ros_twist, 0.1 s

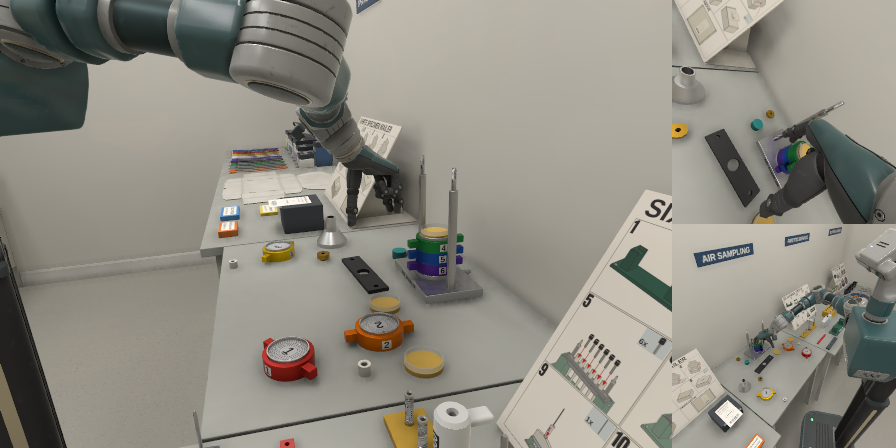R 525 -223 143, 1 -9 -100, 100 6 1, 96, tips 15 -10 123, 24 103 125, 6 104 125, -10 40 65, -22 39 59. Base. Camera -11 -833 388, 56 77 -31, 80 -60 -5

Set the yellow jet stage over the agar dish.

twist: {linear: {x: -0.071, y: 0.245, z: -0.072}, angular: {x: -0.09, y: -0.06, z: 0.83}}
gripper: {position: 0.096}
thumb: {thumb_x: 0.000, thumb_y: 0.000, thumb_z: 0.000}
index: {index_x: 0.000, index_y: 0.000, index_z: 0.000}
middle: {middle_x: 0.000, middle_y: 0.000, middle_z: 0.000}
ring: {ring_x: 0.000, ring_y: 0.000, ring_z: 0.000}
little: {little_x: 0.000, little_y: 0.000, little_z: 0.000}
cmd_vel: {linear: {x: 0.000, y: 0.000}, angular: {z: 0.00}}
